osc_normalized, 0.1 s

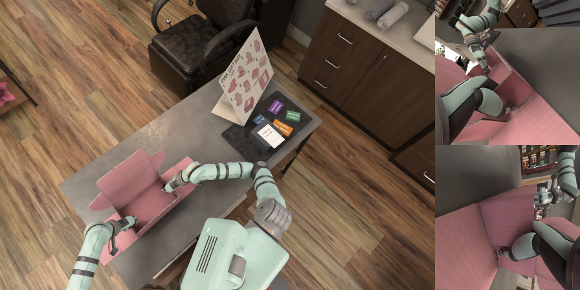R 502 -111 27, 59 -2 -81, 3 100 0, 0, tips 12 35 104, 18 45 105, 7 45 105. L 469 114 29, 3 0 -100, 3 100 0, 0, tips 10 -35 103, 17 -43 104, 3 -46 106. Base. Camera 78 81 1252, 29 -36 -89, -73 -68 4

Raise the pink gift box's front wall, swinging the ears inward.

[-0.002, 0.006, 0.001, 0.000, -0.055, -0.001, 1.00, 0.000, 0.000, 0.000, 0.000, 0.000, 0.000, 0.000, 0.000, 0.000, 0.000, 0.000, 0.000, 0.000, 0.000, 0.000, 1.00, 0.000, 0.000, 0.000, 0.000, 0.000, 0.000, 0.000, 0.000, 0.000, 0.000, 0.000, 0.000]
